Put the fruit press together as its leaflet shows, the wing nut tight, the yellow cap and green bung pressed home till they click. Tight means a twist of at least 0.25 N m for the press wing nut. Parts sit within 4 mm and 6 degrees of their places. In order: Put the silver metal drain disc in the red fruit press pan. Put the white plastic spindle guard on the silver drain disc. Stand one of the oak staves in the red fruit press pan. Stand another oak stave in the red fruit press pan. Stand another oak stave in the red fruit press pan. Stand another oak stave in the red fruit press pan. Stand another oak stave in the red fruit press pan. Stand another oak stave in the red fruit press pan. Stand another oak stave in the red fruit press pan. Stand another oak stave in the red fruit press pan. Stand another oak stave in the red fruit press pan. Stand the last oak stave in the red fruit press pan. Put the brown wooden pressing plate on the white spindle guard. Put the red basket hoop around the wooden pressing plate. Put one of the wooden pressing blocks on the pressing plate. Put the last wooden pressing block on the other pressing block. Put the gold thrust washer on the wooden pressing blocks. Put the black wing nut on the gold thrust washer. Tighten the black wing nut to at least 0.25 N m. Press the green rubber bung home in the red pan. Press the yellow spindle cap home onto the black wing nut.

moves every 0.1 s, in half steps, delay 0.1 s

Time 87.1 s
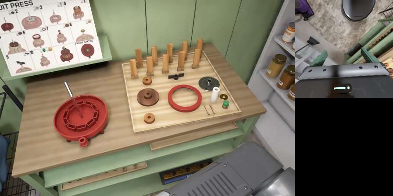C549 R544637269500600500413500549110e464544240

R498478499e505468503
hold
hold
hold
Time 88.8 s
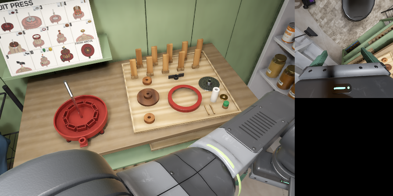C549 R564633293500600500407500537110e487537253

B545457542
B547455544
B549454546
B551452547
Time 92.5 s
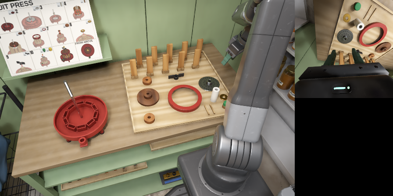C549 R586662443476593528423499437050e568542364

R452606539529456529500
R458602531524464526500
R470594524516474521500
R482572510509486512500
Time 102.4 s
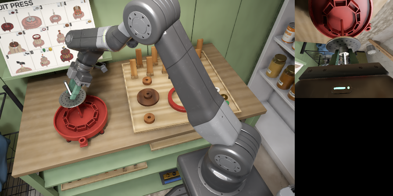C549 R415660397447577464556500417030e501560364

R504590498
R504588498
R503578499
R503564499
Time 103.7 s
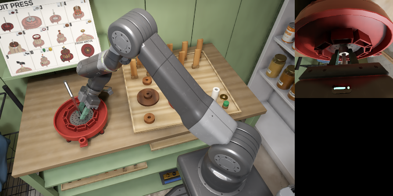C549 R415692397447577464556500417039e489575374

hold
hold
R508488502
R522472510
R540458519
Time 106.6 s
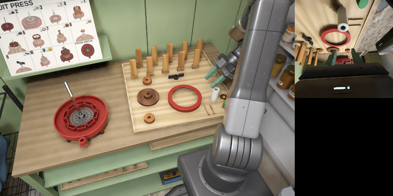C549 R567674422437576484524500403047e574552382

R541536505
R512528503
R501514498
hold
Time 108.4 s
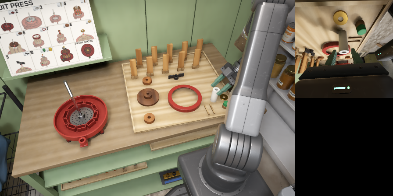C549 R574688423437576484525500403047e583563393

hold
R499502497
hold
hold
R497498498501502498460
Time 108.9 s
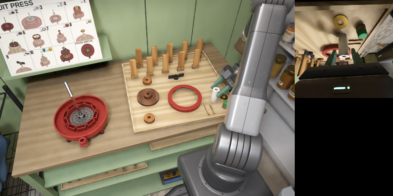C549 R575691423437576484525500403047e584565395

R497498498500502500460
R499498497500500500460
hold
hold
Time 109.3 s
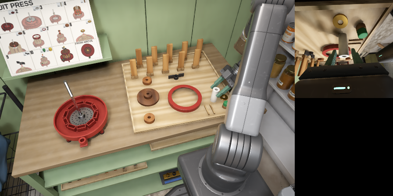C549 R574691423437576484524500403047e583565395

R497498498500500500469
R497494498
R490476497
R478456494
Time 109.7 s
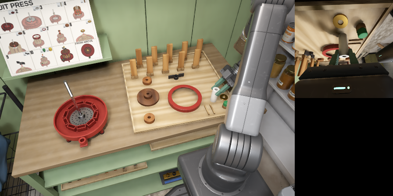C549 R574691423437576484524500403030e583564395

R449438488500498500500
R421428484
R402428482500496500500
R396432480
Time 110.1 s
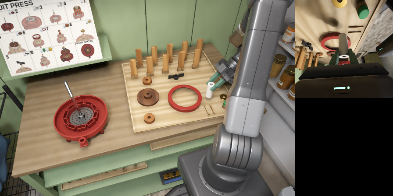C549 R564679421438577484525500403030e575555386

R391436480500496500500
R389438479501496503500
R388440478501496503500
R388440478499496502500
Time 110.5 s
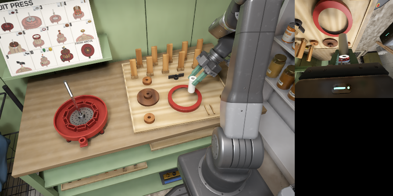C549 R540664417439577482528500404030e561545372

R388442478499496502500
R387444480500496500500
R387446480500496500500
R387446480501496503500
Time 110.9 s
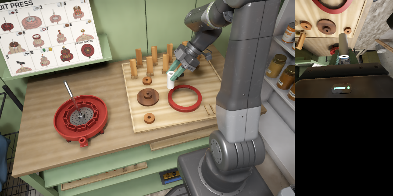C549 R515652413439577480531500405030e551540359

R387446480501496503500
R387446480499496502500
R386448481499496502500
R386448481502496501500
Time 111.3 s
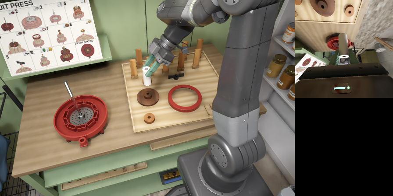C549 R490640409440577478534500406030e546538350

R384448480502496501500
R384450480499496502500
R383452482499496502500
R383454482499496502500
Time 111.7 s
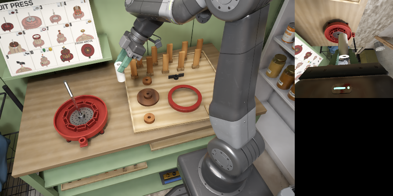C549 R465629404441577476537500407030e540538347

R384454480
R384456480502498501500
R381460481502498501500
R384468480499498502500
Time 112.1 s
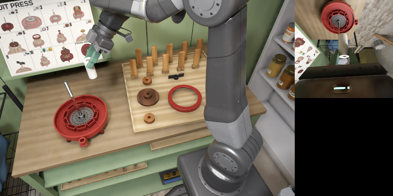C549 R439620400441577475539500408030e530540348

R401484483
R423500489
R456516495501500503500
R485524498
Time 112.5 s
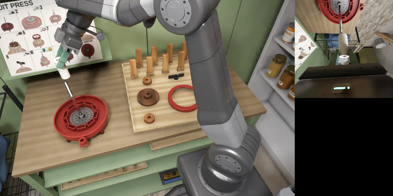C549 R416616397442577474540499409030e517546351

R501516498
hold
hold
hold
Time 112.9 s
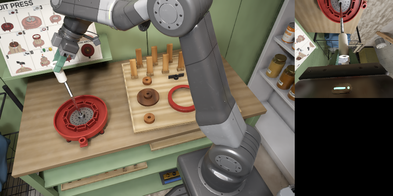C549 R414620396441576474541500409030e515547352

hold
hold
R507498500
hold
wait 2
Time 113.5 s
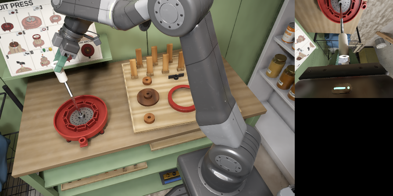C549 R414620397441576474541500409030e516547352

hold
R504502500
R504506500
R503508499
R504508498
R504508498
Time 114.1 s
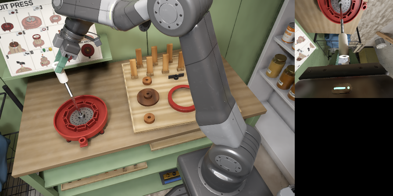C549 R414621397441576474541500409030e515547352

R503508499
R503510499
R503508499
hold
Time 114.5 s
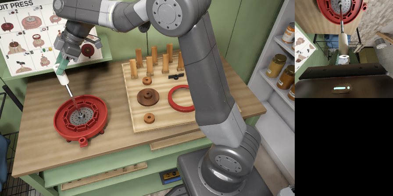C549 R415624397441576474541500409030e515547353

hold
hold
R504522498
R504550498
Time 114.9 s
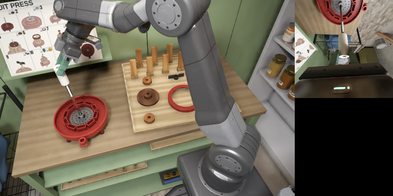C549 R415625397441576474541500409030e515547353

R503574499
R503586499
R503594499
R504596498
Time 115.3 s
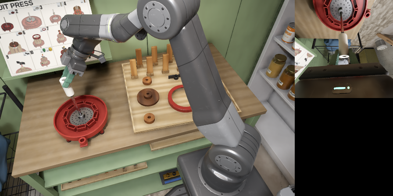C549 R415642397441576474541500409030e510550356

R504596498
R504596498
R503586499
R503574499
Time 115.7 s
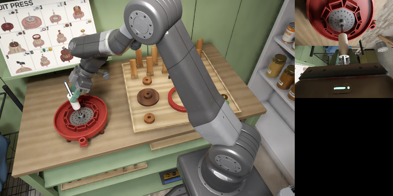C549 R415664397441576474541500409030e503557362

R504552498
R504530498
R504512498
hold
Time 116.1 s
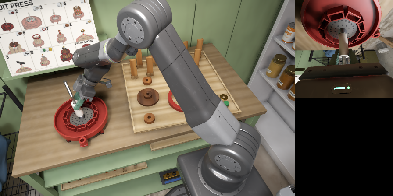C549 R415674397441576474541500409030e498563365

R503500499
hold
R503500499501500498516
hold
R503500499500500500500
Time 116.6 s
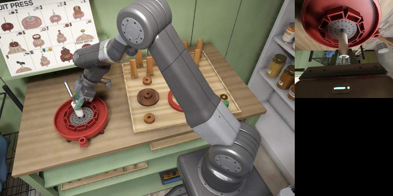C549 R415674397441577474541500409030e497563366

hold
hold
hold
R505494499
R516480505
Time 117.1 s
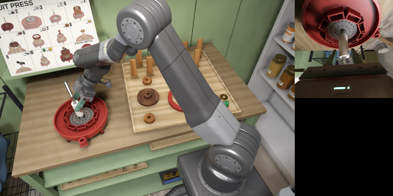C549 R415675397441577474541500409046e497563366

R531464514
R550452529503502495500
R562452548506504490503
R572464570507506483500
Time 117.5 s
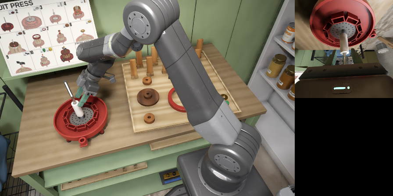C549 R421668400442578475540500408046e503559365

R579480591510508476492
R582492602510510471500
R583500604511512469482
R582506606513512466500
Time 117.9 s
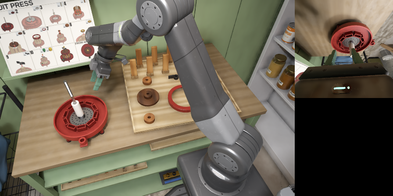C549 R437663419455588483535500406041e510556368

R579508607511512465500
R579510607511512465500
R580512608510512467500
R578514604509512468500
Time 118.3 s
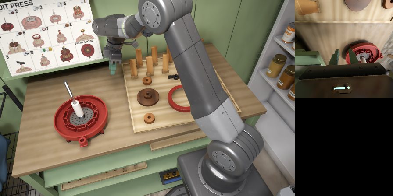C549 R455665443477597493526500403031e510561377

R576516603507510472503
R567522591505508480500
R556528575504506486500
R535536546
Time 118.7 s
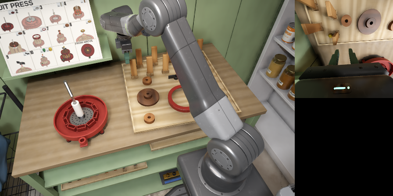C549 R471668465497600499519499402031e509571389

R516542521501500498496
R507540504
R503536499
R501520498502500501506
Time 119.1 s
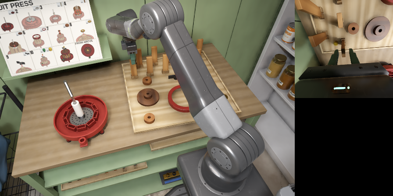C549 R476677471500600499518499402034e509577395

R501506498
hold
hold
hold
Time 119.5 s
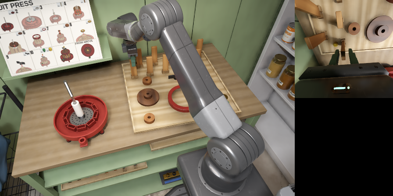C549 R476680471500600500518500402030e508578395

hold
R501498498500500500470
hold
hold
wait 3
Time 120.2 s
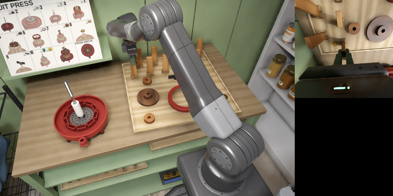C549 R475680471500600500518500402011e508578396

R503486499
R503466499
R500448493500502500500
R494444487500506500500
R482444468500514500500
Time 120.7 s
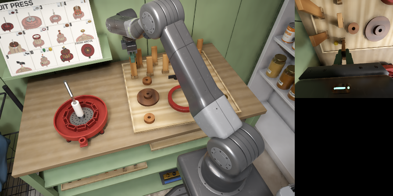C549 R475674471500600500517500401011e509575394

R464444444500524500500
R446444422500534500500
R439448411500542500500
R435452409500548500500
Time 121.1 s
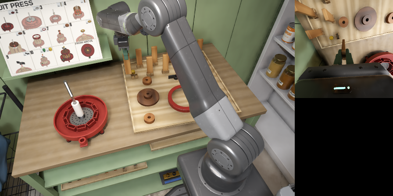C549 R467662460500600500499500400011e508567384

R435452409498552499500
R433454409497556501500
R428454413499560502500
R424454416500562500500
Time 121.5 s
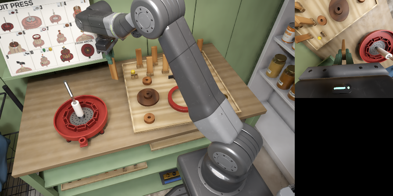C549 R452652440500600500461500408011e505560371

R420454418500562500500
R417456424499562502500
R414456429499562502500
R411456431499562502500
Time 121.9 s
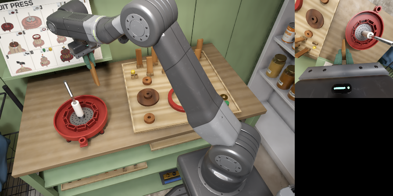C549 R434642422500600500423501436011e499559361

R408460432500558500500
R410478436500554500500
R413502439499548502500
R425534449499542502500
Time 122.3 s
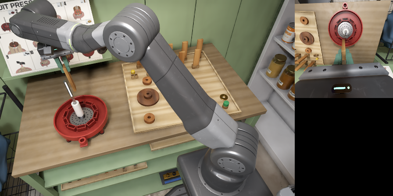C549 R413634408501600500403501475011e489565355

R443570459501538503500
R464592474502530501500
R483594485500518500500
R494578494499508502500
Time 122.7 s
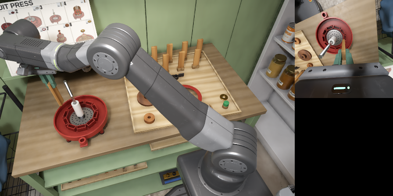C549 R400648399501600500400501504011e479574353

R502554497
R504530498
hold
R503500499
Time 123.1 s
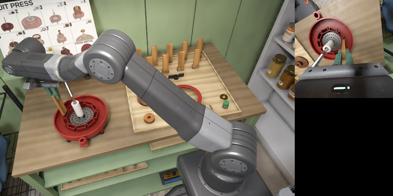C549 R399661398500600500400500507011e476578353

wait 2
R503498499
R502502501
R502506501
R502508501
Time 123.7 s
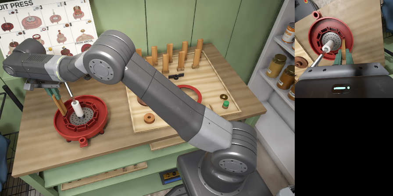C549 R399662399500600500400500507011e476578354

R503508499
R504508498
R504508498
R503508499
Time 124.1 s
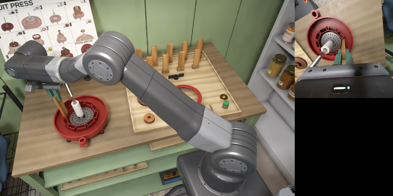C549 R399665399500600500400500507011e475579354

R501510498
R503510499
R504508498
R503508499
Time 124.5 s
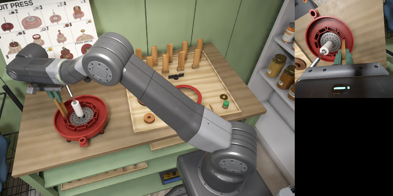C549 R399667399500600500400500507011e475580354

R501508498
R501508498
hold
hold
